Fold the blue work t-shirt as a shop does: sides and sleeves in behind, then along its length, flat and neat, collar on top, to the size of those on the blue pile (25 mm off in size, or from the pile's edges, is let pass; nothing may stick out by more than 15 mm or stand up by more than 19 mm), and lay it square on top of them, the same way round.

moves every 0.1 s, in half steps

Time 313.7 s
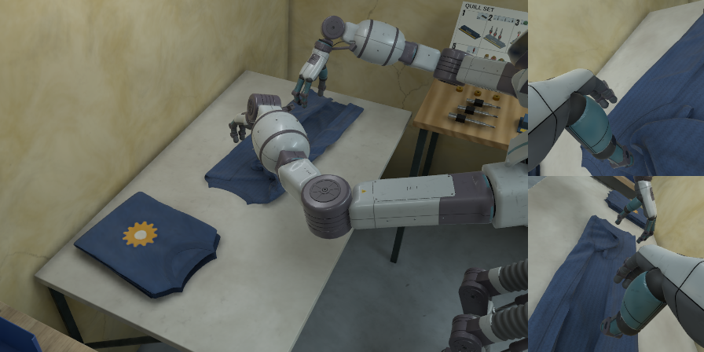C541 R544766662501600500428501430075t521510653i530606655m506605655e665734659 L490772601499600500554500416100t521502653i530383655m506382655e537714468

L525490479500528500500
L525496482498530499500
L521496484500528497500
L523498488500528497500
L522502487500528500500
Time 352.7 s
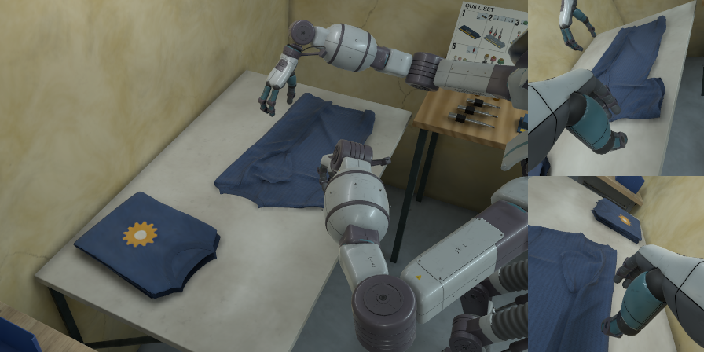C541 R515756637500600500428500431074t521511653i530605655m505606654e638731646 L551763533501600500531500405038t521471653i530413655m506413654e555710393

L498500499500498500500
hold
L500500500
hold
hold
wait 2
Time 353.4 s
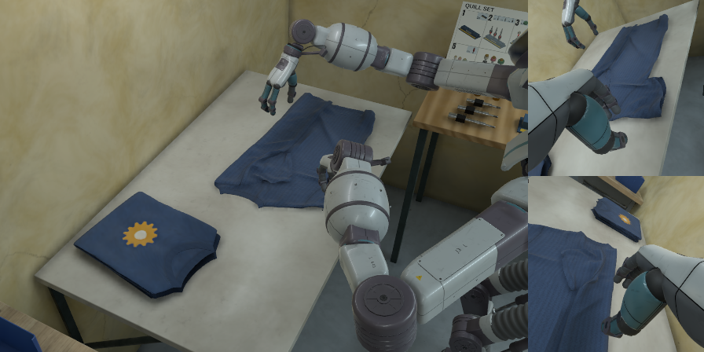C541 R515756637500600501428500431074t521511653i530605655m505606654e638731646 L551763533501600500531500405038t521471653i530413655m506413654e555710393

L502500501
hold
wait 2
R498502493500502500500t500496500i500503500m500503500
R496504483t500493500i500507500m500507500
R493510471500504500500t500490500i500510500m500510500
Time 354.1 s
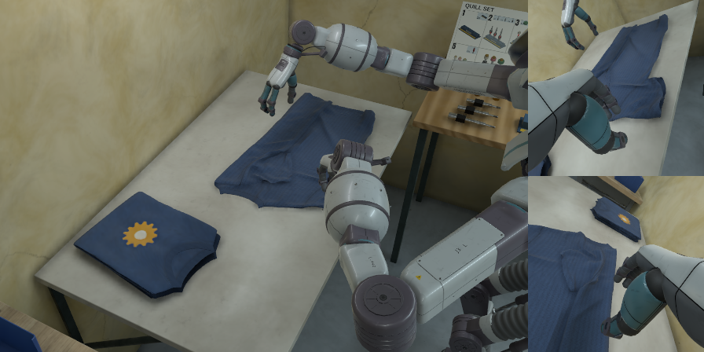C541 R515757636500600500427500431080t521508653i530608655m505608654e638731646 L551763533501600500531500405038t521471653i530413655m506413654e555710393

R490512463500506500500t500490500i500509500m500509500e500508497
R487518453500506500500
R487522447500506500500
R487526444500508500500
R487528447500508500500
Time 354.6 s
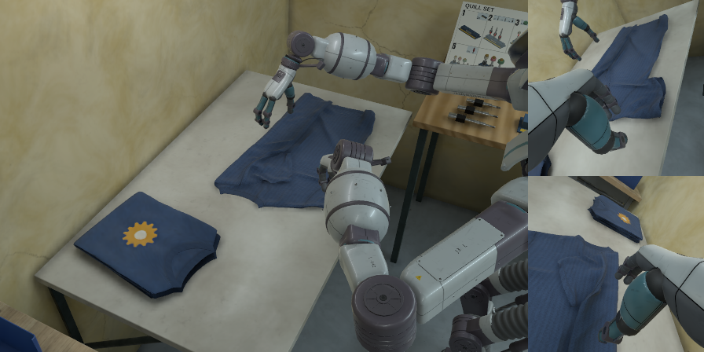C541 R512761624500600501424501435099t521498653i530617655m505617654e637735644 L551763533501600500531500405038t521471653i530413655m506413654e555710393

R487528450500508500500
R487532450500508500500
R487534453500508500500
R486536454499508502500
R486534457499508502500
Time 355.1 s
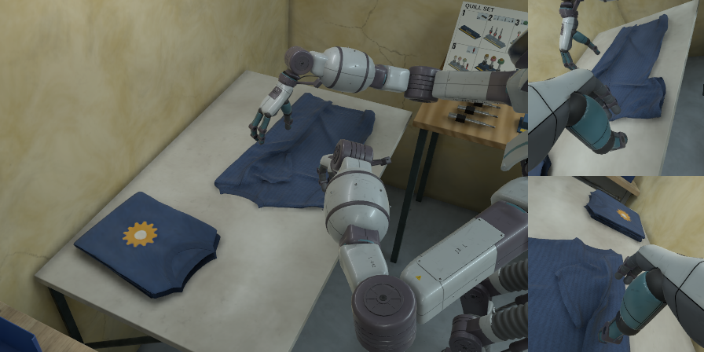C541 R509769612500600501419501441099t521498653i530617655m505617654e636740640 L551763533501600500531500405038t521471653i530413655m506413654e555710393

R486536457499506502500
R486538457500504500500
R486540457500504500500e492516485
R487544460 Le498490499
R489548467
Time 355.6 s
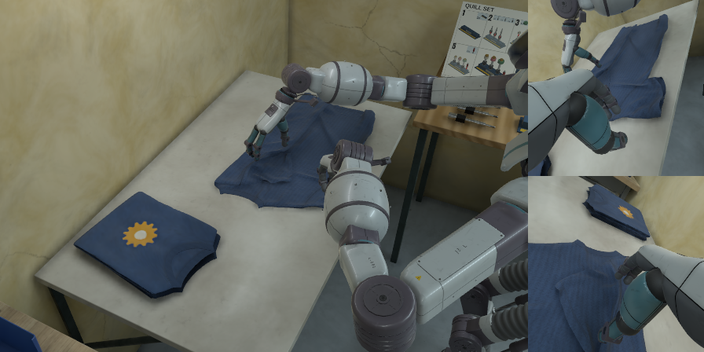C541 R506778603501600500417501445099t521498653i530617655m505617654e634745636 L551763533501600500531500405038t521471653i530413655m506413654e555710393

R491546479 L500498500
R498544493
R497530500
R499522502
R500512500
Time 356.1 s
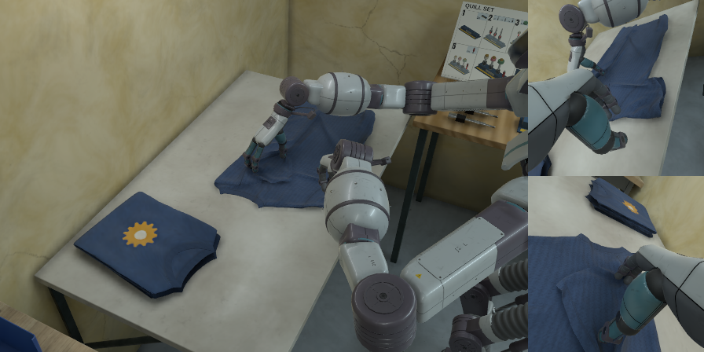C541 R504788599500600500417500445099t521498653i530617655m505617654e633749633 L551763533501600500531500405038t521471653i530413655m506413654e555709393

hold
hold
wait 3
R499500502
R496500505
R493500505
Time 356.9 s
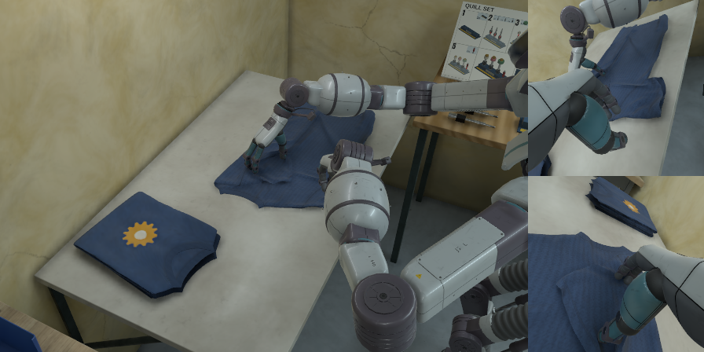C541 R504789600500600500417500445099t521498653i530617655m505617654e633749633 L551763533501600500531500405038t521471653i530413655m506413654e555709393

R492500506
R489500507
R487500510
R487500510
R490500512
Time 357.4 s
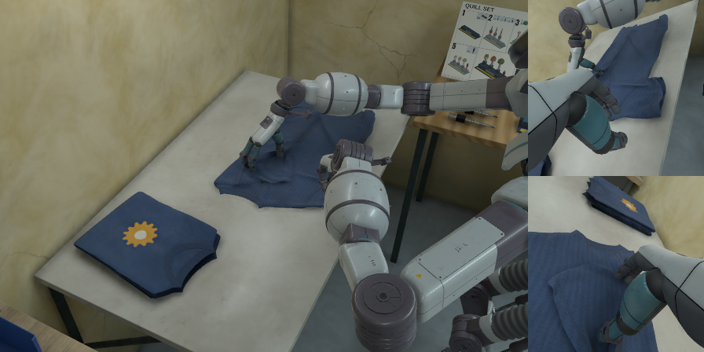C541 R501789602500600500417500444099t521498653i530617655m505617654e631748631 L551763533501600500531500405038t521471653i530413655m506413654e555709393

R488500511
R487500512
R487500512
R488500511
R488500511
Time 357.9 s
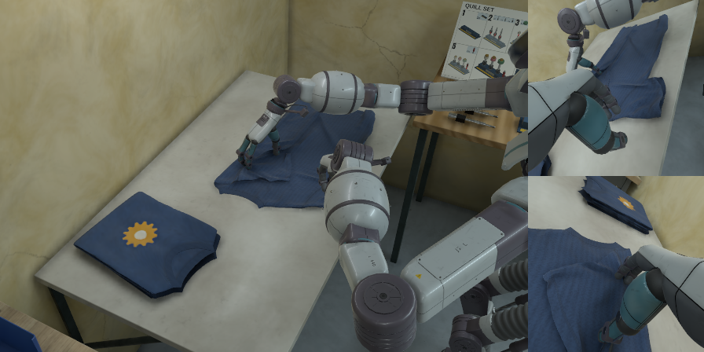C541 R498789605500600500417500444099t521498653i530617655m505617654e629747630 L551763533501600500531500405038t521471653i530413655m506413654e555709393

R488500511
R488500511
R491500508
R494500508
R496500505
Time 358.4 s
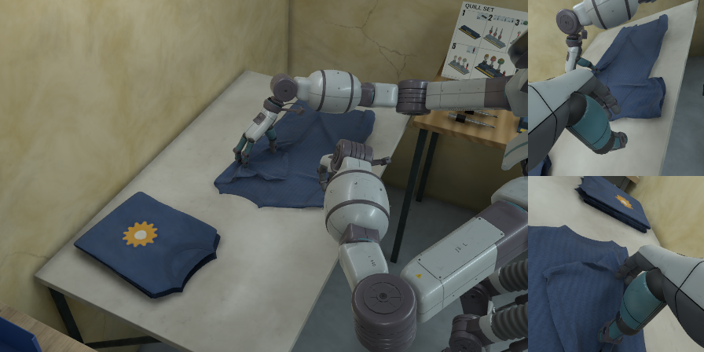C541 R496789607500600500417500444099t521498653i530617655m505617654e626745629 L551763533501600500531500405038t521471653i530413655m506413654e555709393

hold
hold
hold
R499492502t500502500i500496500m501496500
R499480502t500506500i500493500m501493500
R499466504t500509500i500490500m500490500
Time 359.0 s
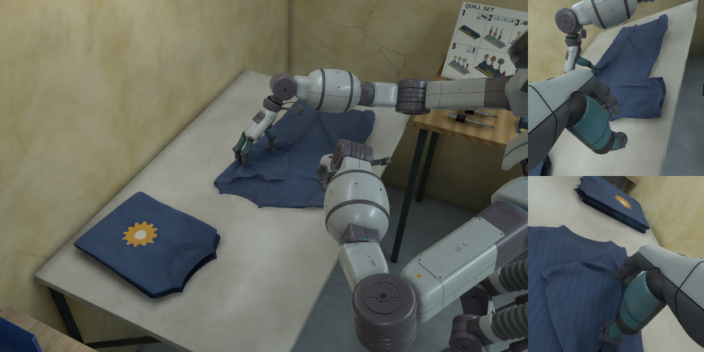C541 R495787607500600500417500445094t521500654i530614655m506614654e626745629 L551763533501600500531500405038t521471653i530413655m506413654e555709393

R500460506t500511500i500490500m500489500
R504454508t500510500i500489500m500489500
R507454511500502500500t500510500i500489500m500489500
R510454516500504500500t500509500i500489500m500489500
R515456520t500509500i500489500m500489500e512478523
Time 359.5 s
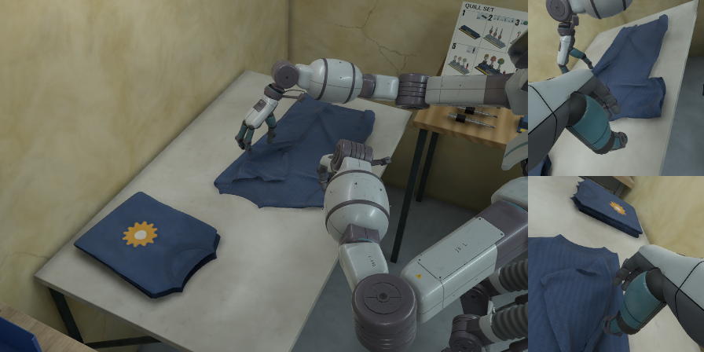C541 R496776610500600501416500446061t521515654i530597655m506597654e626741632 L551763533501600500531500405038t521471653i530413655m506413654e555709393

R519456524500504500500t500509500i500494500m500490500
R524458531t500509500i500495500m500495500
R529462534500504500500t500499500i500499500m499500500
R533464538498504499500t501505499i500493499m500498500
R539468543498504499500t500501500i500499500m500499500
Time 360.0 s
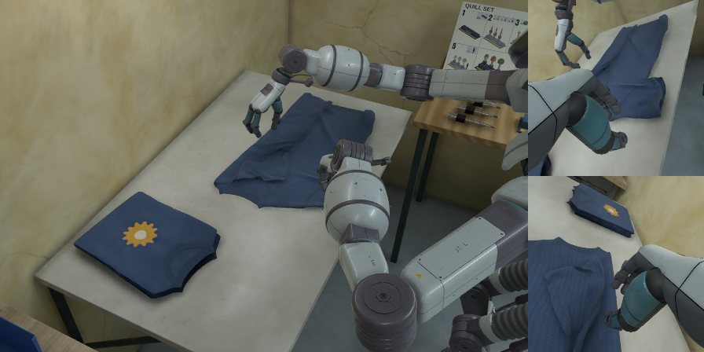C541 R502766617500600501414500448045t521523653i530588654m505589654e632737639 L551763533501600500531500405038t521471653i530413655m506413654e555709393

R544470547t500505500i500498500m500498500
R547474553500504500500t500503500i500499500m500499500
R549478554t501510498i500494499m500496499
R548484551501504498500t500502500i499500500m500500501
R544488544i500502500m500501500
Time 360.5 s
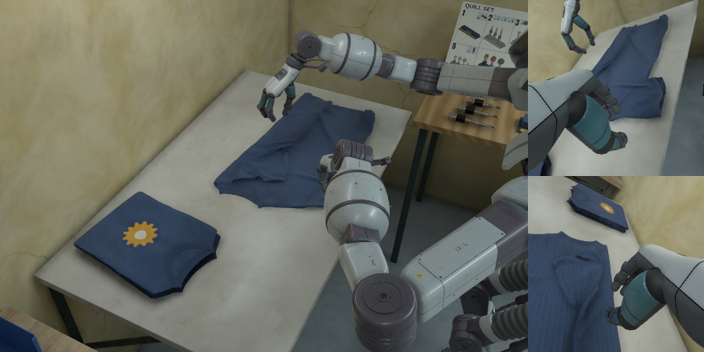C541 R514760630500600501413500451032t522532652i530583654m506585654e643736647 L551763533501600500531500405038t521471653i530413655m506413654e555709393

R536494535498502499500
R525496526498502499500
R512498513
R505500504
hold
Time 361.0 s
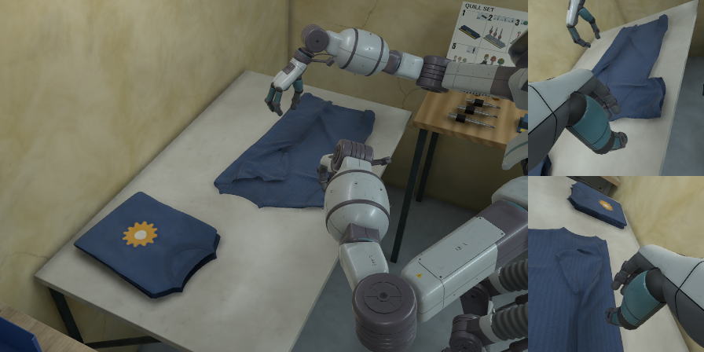C541 R520759635500600500412500452037t522529653i530587654m506587654e648736650 L551763533501600500531500405038t521471653i530413655m506413654e555709393

hold
hold
R491500495500498500500t500496500i500504500m500504500e494492500
R483500489500496500500t500493500i500507500m500507500
R471500478500494500500t500490500i500510500m500510500
R463504472500494500500t500489500i500511500m500511500
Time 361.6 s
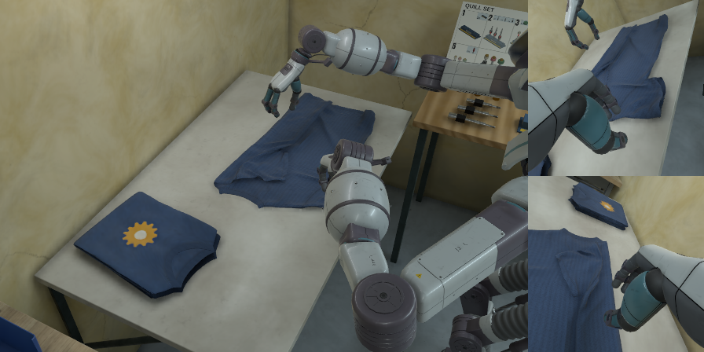C541 R517759633500600500413501450050t521523653i530593654m506594654e645735649 L551763533501600500531500405038t521471653i530413655m506413654e555709393

R454508464500490500500t500490500i500509500m500509500
R448510462500490500500t500494500
R447512458502488501500
R448516459502488501500
R451520462500488500500
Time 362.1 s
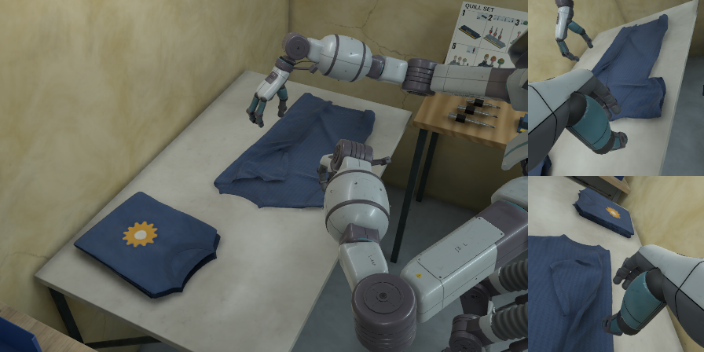C541 R505762624500600501418501442068t521514653i530602654m506602654e632734641 L551763533501600500531500405038t521471653i530413655m506413654e555709393

R451522462500488500500
R453522463502490501500
R456526463502490501500
R459526465502488501500
R460528464500488500500
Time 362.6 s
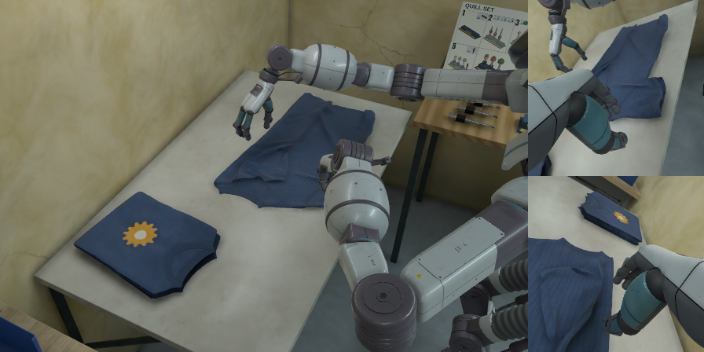C541 R493768615501600501425501434068t521514653i530602654m506602654e620732630 L551763533501600500531500405038t521471653i530413655m506413654e555709393

R461528465500488500500
R461530465500490500500
R460534467502492501500
R463538466
R466544469502498501500
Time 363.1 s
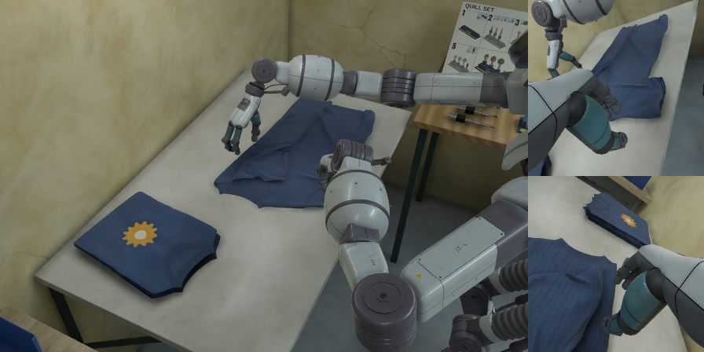C541 R483776606501600500430501429068t521514653i530602654m506602654e609730619 L551763533501600500531500405038t521471653i530413655m506413654e555709393

R471546473
R483546480
R493542489
R501534496e504512498
R503526497e506508502
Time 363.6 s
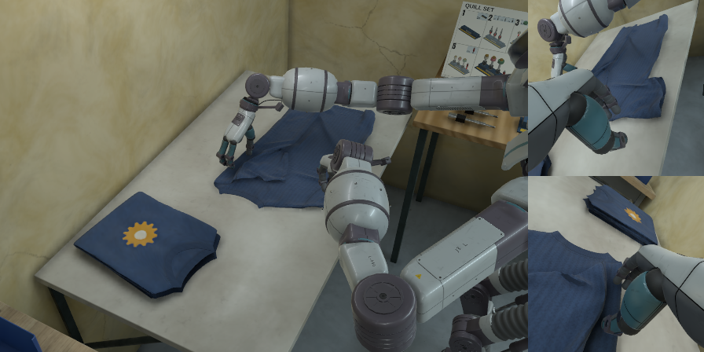C541 R480787601500600501430501428068t521514653i530602654m506602654e606732612 L551763533501600500531500405038t521471653i530413655m506413654e555709393

R503514500
hold
hold
hold
R501500498
R505500497
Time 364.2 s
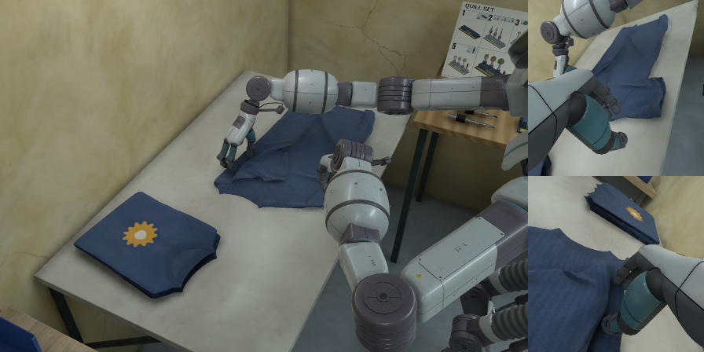C541 R480788601500600501430501428068t521514653i530602654m506602654e606733613 L551763533501600500531500405038t521471653i530413655m506413654e555709393

R509500495
R512500495
R514500493
R516502493
R516502493
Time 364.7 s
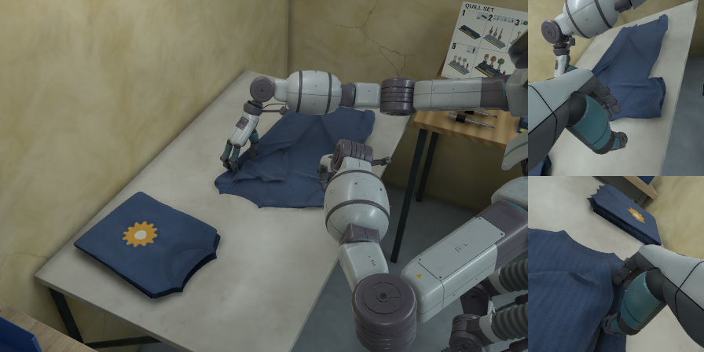C541 R483788600500600501430501429068t521514653i530602654m506602654e610736616 L551763533501600500531500405038t521471653i530413655m506413654e555709393

R518502491
R518500491
R518500491
R516500493
R518500491
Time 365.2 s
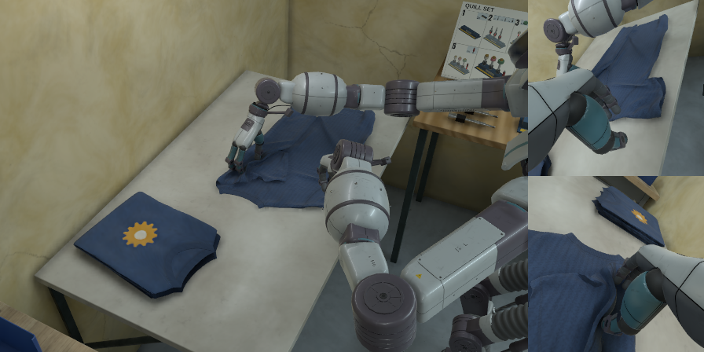C541 R487789598500600501430501428068t521514653i530602654m506602654e614740619 L551763533501600500531500405038t521471653i530413655m506413654e555709393

R518500494
R516500493
R516500493
R518502491
R519500493
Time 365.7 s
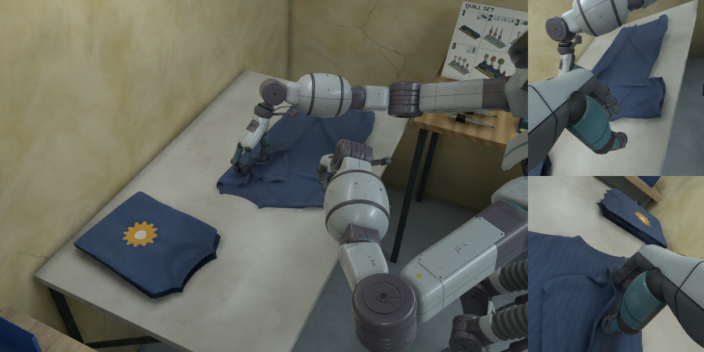C541 R492789596500600501430501428068t521514653i530602654m506602654e618743622 L551763533501600500531500405038t521471653i530413655m506413654e555709393

R518500494
R516498493
R518500491
R518502491
R518502494
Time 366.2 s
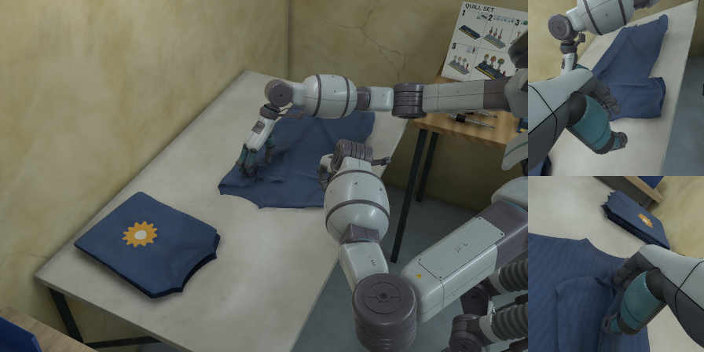C541 R496789594500600501430501429068t521514653i530602654m506602654e622746624 L551763533501600500531500405038t521471653i530413655m506413654e555709393

R518500494
R516498493
R518500491
R518500491
R519502493e517504514
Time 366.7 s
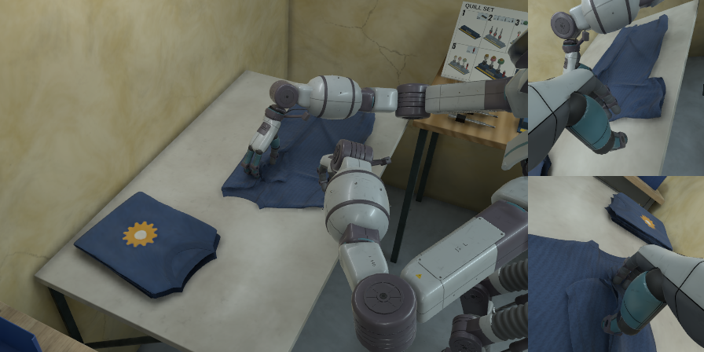C541 R501789592500600501430501428068t521514653i530602654m506602654e626748627 L551763533501600500531500405038t521471653i530413655m506413654e555709393

R518500494
R517500496
R512500495
R510500498
R507500498
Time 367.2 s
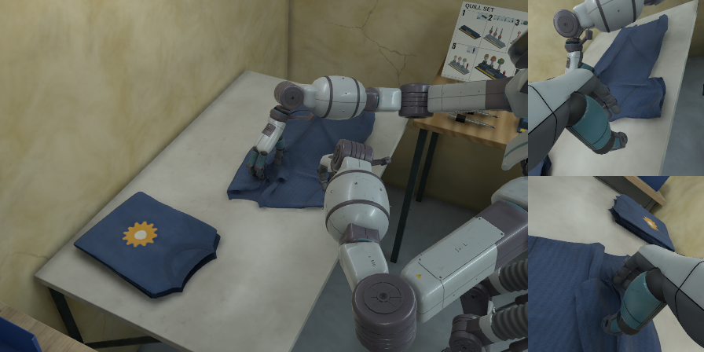C541 R504789591500600501430501428068t521514653i530602654m506602654e629749629 L551763533501600500531500405038t521471653i530413655m506413654e555709393

hold
hold
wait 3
R497500500
R496500502
R492502504
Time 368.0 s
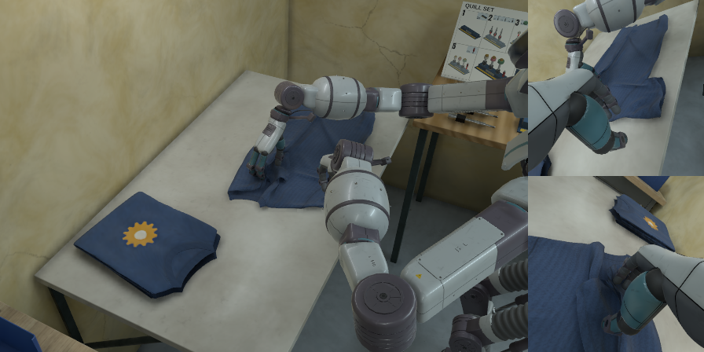C541 R504789591500600501430501428068t521514653i530602654m506602654e629749629 L551763533501600500531500405038t521471653i530413655m506413654e555709393

R489502507
R486502507
R484500507
R482502509
R482500509
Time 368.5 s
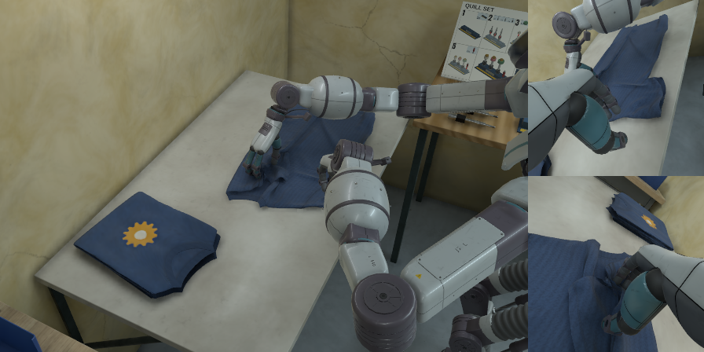C541 R501789593500600501430501428068t521514653i530602654m506602654e626747627 L551763533501600500531500405038t521471653i530413655m506413654e555709393

R484500507
R484500507
R482500509
R482500509
R482498509
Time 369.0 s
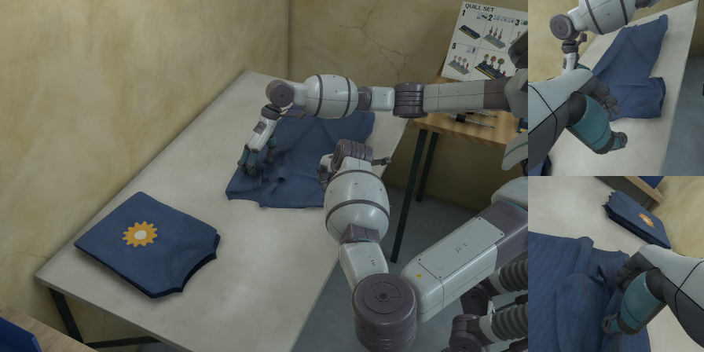C541 R497789595500600501430501428068t521514653i530602654m506602654e622745625 L551763533501600500531500405038t521471653i530413655m506413654e555709393

R484500507
R482500509
R482502506
R482500506
R482500506
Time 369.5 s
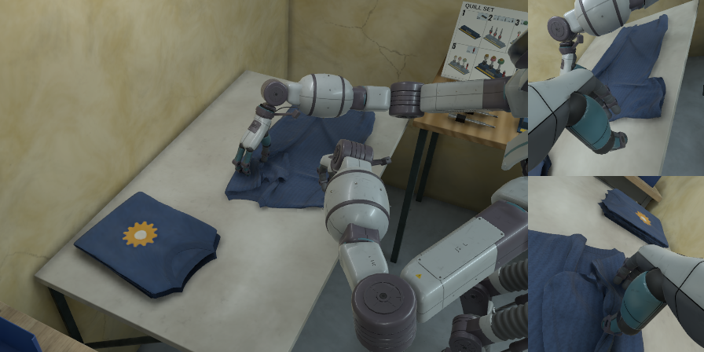C541 R492789596500600501430501428068t521514653i530602654m506602654e619743622 L551763533501600500531500405038t521471653i530413655m506413654e555709393

R482498509
R482500509
R482500506
R482502506
R481500507
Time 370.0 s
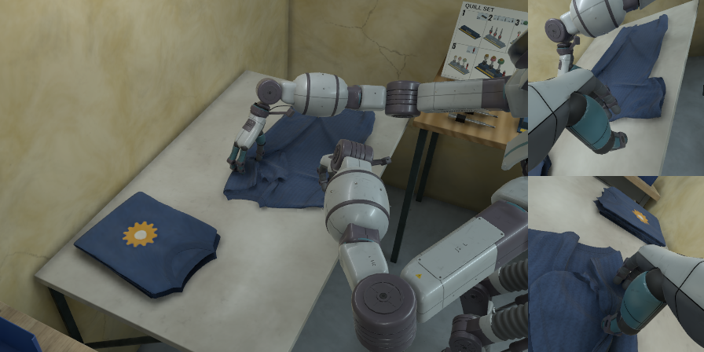C541 R488789598500600501430501428068t522514653i530602654m506602654e614740619 L551763533501600500531500405038t521471653i530413655m506413654e555709393

R482500509
R482498506
R482500506
R485500506
R486500504
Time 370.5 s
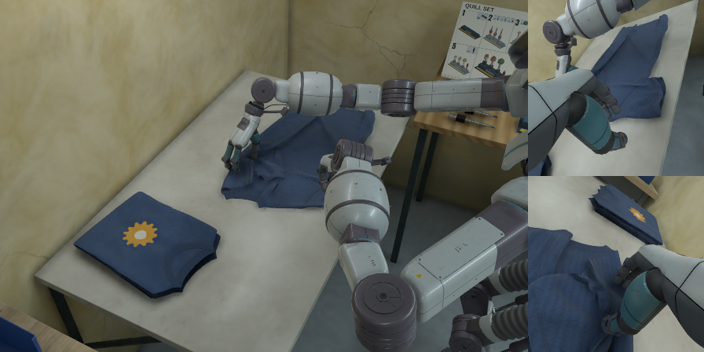C541 R483789600500600501430501428068t522514653i530602654m506602654e610737615 L551763533501600500531500405038t521471653i530413655m506413654e555709393

R489500504
R492498504
hold
hold
R500502500
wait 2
